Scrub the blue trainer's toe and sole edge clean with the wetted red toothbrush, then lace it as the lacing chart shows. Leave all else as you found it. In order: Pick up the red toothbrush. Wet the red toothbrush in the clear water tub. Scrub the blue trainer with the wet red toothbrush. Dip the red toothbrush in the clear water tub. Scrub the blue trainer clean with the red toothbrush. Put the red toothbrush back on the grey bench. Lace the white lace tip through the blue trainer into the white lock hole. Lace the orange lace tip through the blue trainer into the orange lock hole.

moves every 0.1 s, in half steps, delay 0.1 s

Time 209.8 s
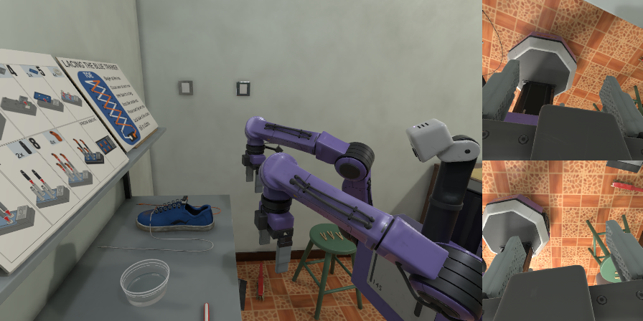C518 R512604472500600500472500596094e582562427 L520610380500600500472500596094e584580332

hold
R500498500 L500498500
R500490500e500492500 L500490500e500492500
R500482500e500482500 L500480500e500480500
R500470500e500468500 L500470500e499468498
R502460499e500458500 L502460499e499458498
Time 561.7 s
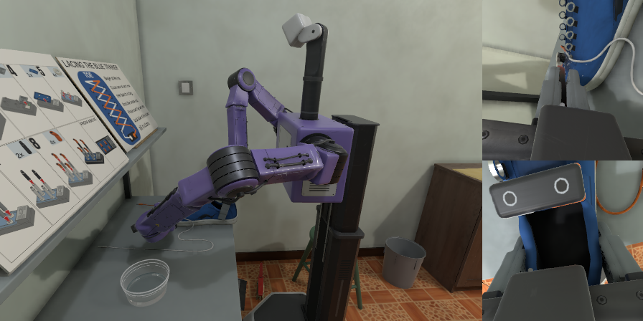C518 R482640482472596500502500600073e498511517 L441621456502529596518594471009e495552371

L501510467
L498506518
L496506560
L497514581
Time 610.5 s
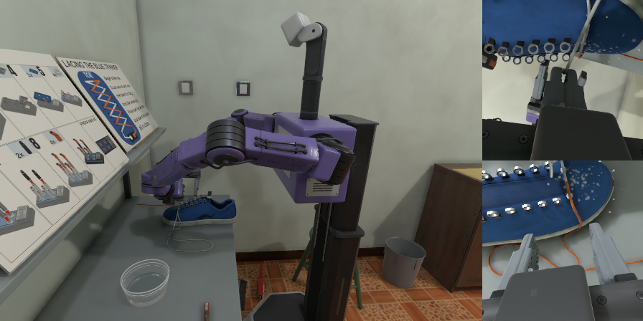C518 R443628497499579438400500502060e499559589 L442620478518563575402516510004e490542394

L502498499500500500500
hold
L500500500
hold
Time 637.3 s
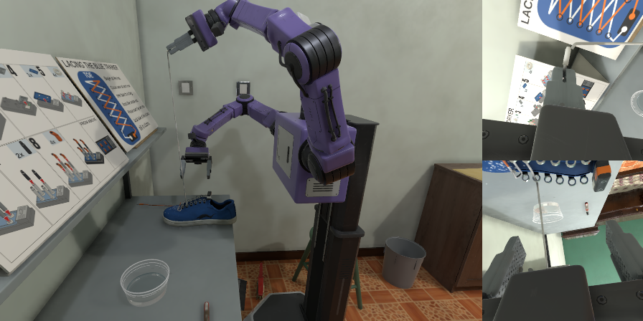C518 R455602486503562421600500504094e504540590 L446488447414550488547586519002e533495388

L502488499
hold
hold
hold
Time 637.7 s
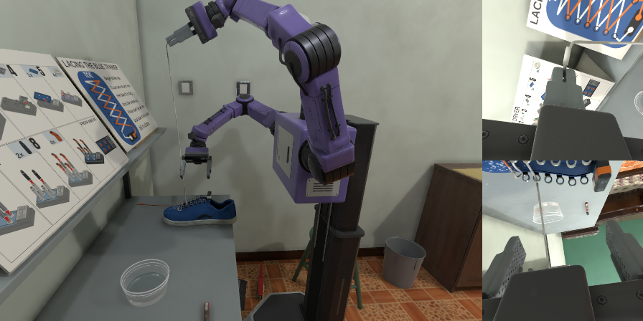C518 R455602486503562421600500504094e504540590 L446484447414549488546586519002e534494389

hold
hold
hold
hold
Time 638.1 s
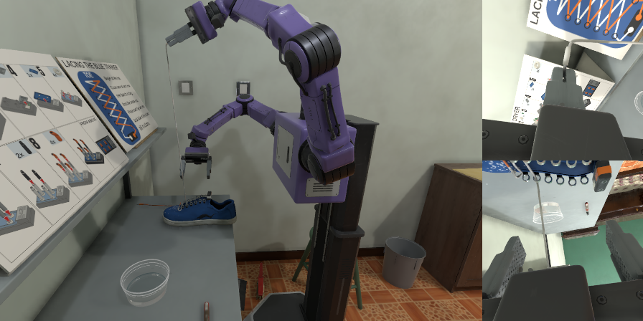C518 R455602486503562421600500504094e504540590 L446484447414549488546586519002e534494389

hold
hold
hold
R501504509504480516466 L488556497506500484500
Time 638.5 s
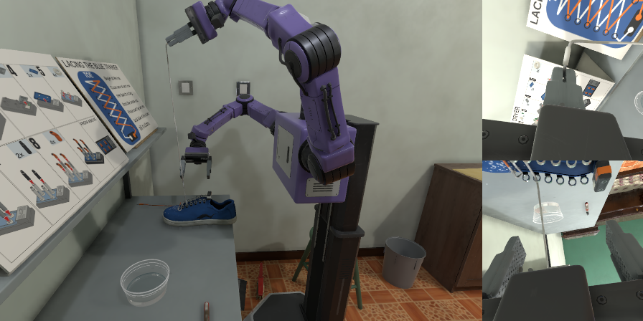C518 R455602486503562421600500504094e504540590 L446484447414549488546586519002e534494389

R502510516510460535500 L477614495512498465500e469518488
R502514523514446547500 L465658493515496450500e452528485
R500516524516442550500 L461670491516496444500e443534486
R500514524517440552500 L464672491519494444500e442536488
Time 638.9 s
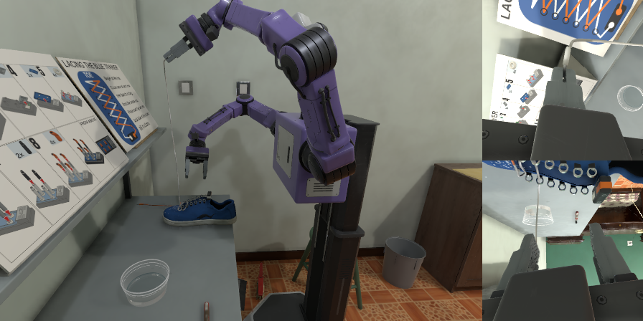C518 R455603488507566425596515522060e504540589 L443498446422562490559577524002e530496388

R501514526517440552500 L470668489519492447500e442540485
R501514526516440553500 L478660479521486453500e450544479
R501514526515440551500 L483654466522480459500e459546468
R499516526515440551500 L487648448527468469500e476544453
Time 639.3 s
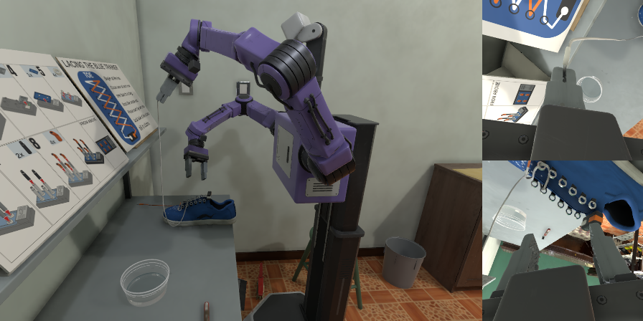C518 R455606493510575435574538555060e503540589 L437527444446584495578553535002e520503385

R497514524515440551500 L493642431528458477500e491542440
R498516521515440551500 L500636414529446486500e509540430
R498516518512440551500 L507630404529438492500e521540426
R499518516509440550500 L514624403528432495500e528538429
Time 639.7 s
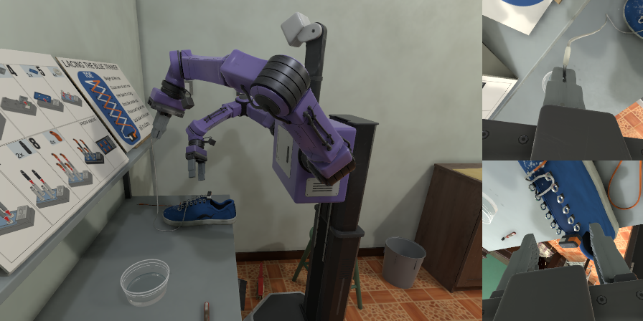C518 R455609497508583444536550579060e503541590 L435552434460591499574533559002e518510376

R498518514506438550500 L520618412527430493500e527534439
R495520511505438551500 L530612429524428493500e525524455
R494522509503438549500 L541606448522428489500e521514470
R495524506501438549500 L555596470518426484500e513502488
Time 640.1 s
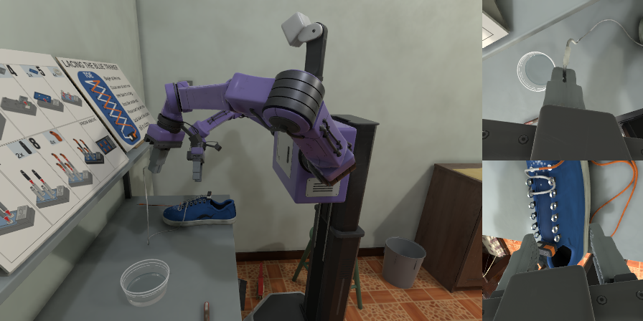C518 R454612499501586449490550586060e504544591 L438573418464593498544519588002e522516365

R497524502499436547500 L566588489516426481500e507494500
R497524500497434547500 L577584504515424480500
R496526498495434545500 L581582513514424478500
R495526496494434546500 L583580517515424477500
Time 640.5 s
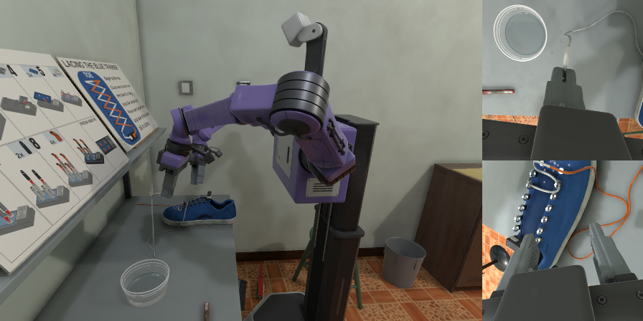C518 R454616500496586449446542573060e505548593 L449589415474596495503507600002e524516364

R497526495493434545500 L583580519515424477500e492490516
R497526495494434546500 L578582523515426477500
R499526496494434546500 L569584531515426480500
R499528496494434546500 L553590546514428482500
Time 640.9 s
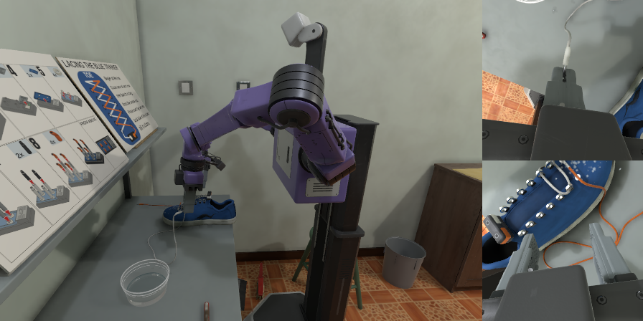C518 R453620499495582443414525544060e506552594 L463603418490599495460500592002e523514367

R498526497494438543500e500530503 L535596563512430486500e440508553
R499520498497456530500 L514604581512434489500e420520574
R497510500497476517500 L496610597510436493500e409532593
R500502500499492506500 L484614608509438496500e407544611
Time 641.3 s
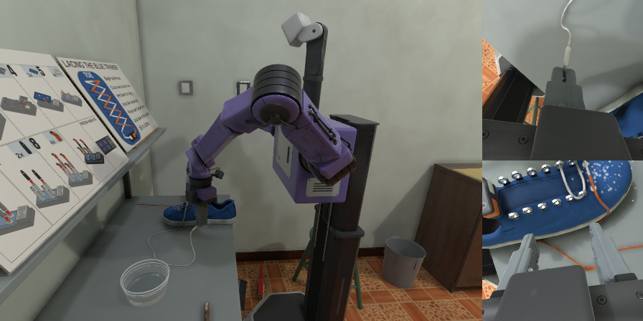C518 R453625498496579439400502509060e506556594 L470619428500600500426500567002e513514376

L478612614508438497500e413554619
L480600610507444500500e430554615
L486582601507450500500
L493558586506462501500
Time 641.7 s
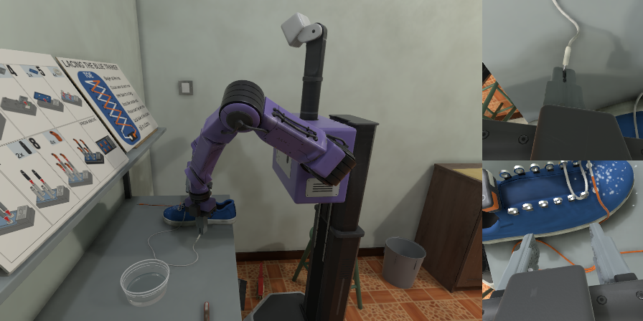C518 R453625498496579439400500506060e506557594 L467638446503600504407501536002e498523396

L500536569504470502500
L500516544501482502500
L502508523
hold
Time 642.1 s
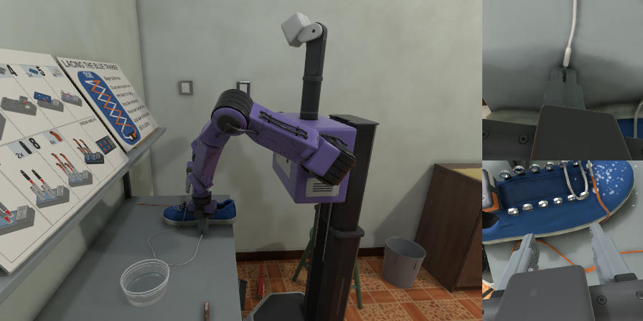C518 R453625498496579439400500506060e506557594 L466646458502600506401500517002e494527409

hold
hold
hold
L500500500500500500500
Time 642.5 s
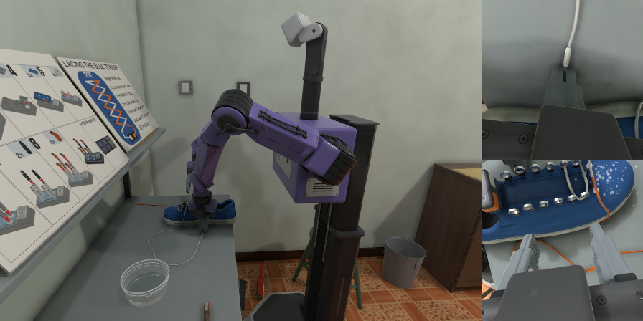C518 R453625498496579439400500506060e506557594 L466646459501600506401500516002e494527410

hold
hold
hold
L500500500500502500512
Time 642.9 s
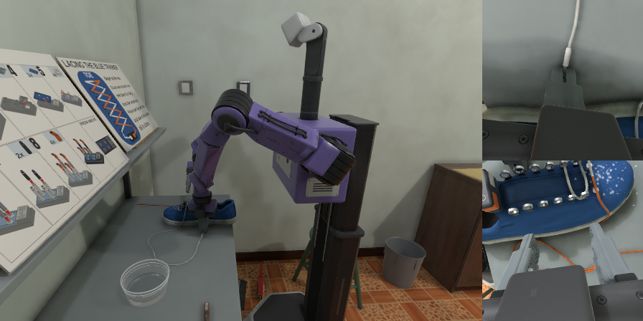C518 R453625498496579439400500506060e506557594 L466646459501600506401500515002e494527410

L500498500503502500538
L499478496504502499500
L497458490512500499500
L495454479528500495500
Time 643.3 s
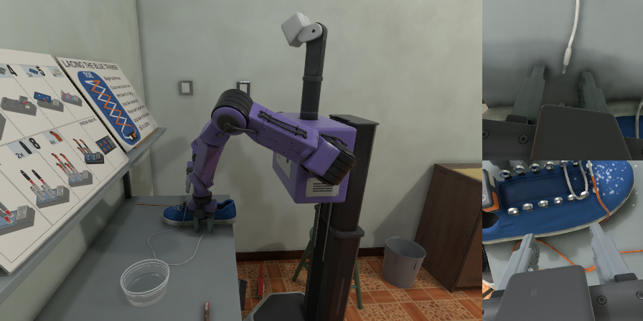C518 R453625498496579438400500506060e506557594 L466646459501600507401500516040e494526409

L496464471547500491500
L493476463563500489500e525582305
L492482459571500489500e545614295
L491482457573500489500e564636314
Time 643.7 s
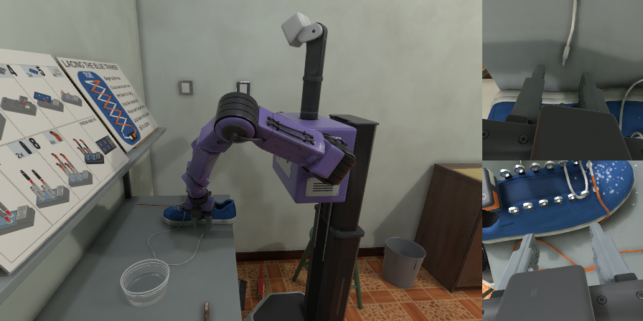C518 R453625499496579438400500506060e506557594 L466639455506595529401501517040e497530387

L493480456572500488500e577644346
L493478453572498488500e579634384
Re501502502 L492478454571498489500e574618418
L493484466551498493500
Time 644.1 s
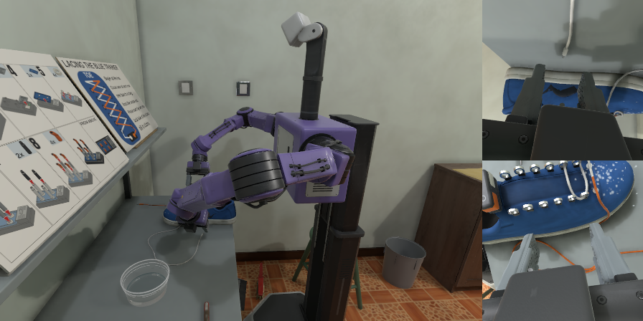C518 R453625498496579439400500506060e506557594 L465635448512575566401500517040e508552360

L496492481529500496500
L499496496
hold
hold
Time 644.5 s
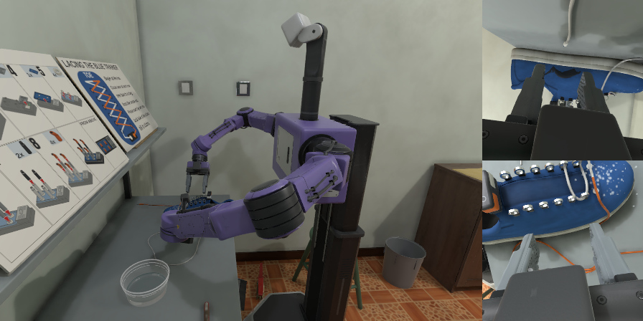C518 R453625498496579439400500506060e506557594 L464633444513557581401500516040e515562354

hold
hold
hold
hold
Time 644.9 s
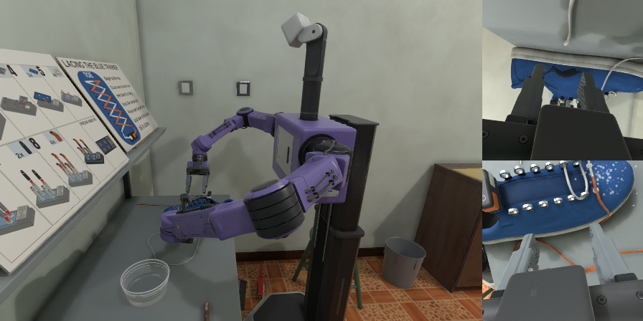C518 R453625498496579439400500506060e506557594 L464633444513557581401500516040e515562354

hold
hold
hold
hold
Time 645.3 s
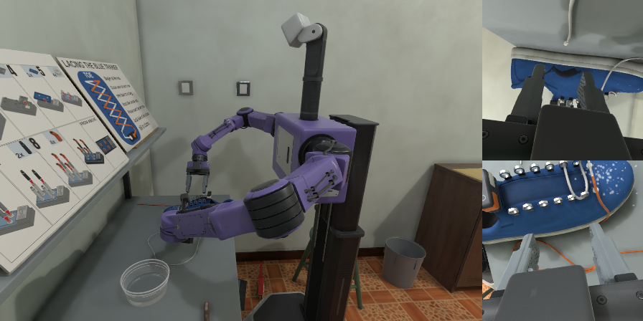C518 R453625498496579439400500506060e506557594 L464633444513557581401500516040e515562354

hold
hold
hold
hold
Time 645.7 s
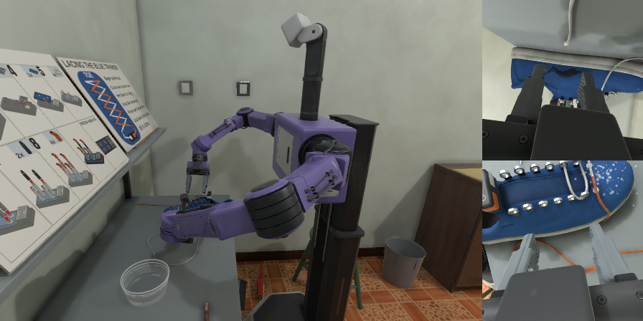C518 R453625498496579439400500506060e506557594 L464633444513557581401500516040e515562354

hold
hold
hold
hold
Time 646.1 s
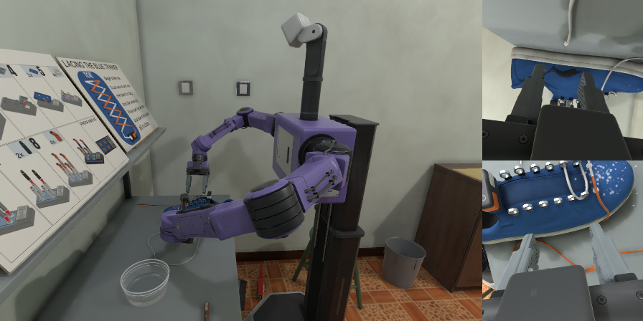C518 R453625498496579439400500506060e506557594 L464633444513557581401500516040e515562354

hold
hold
hold
hold
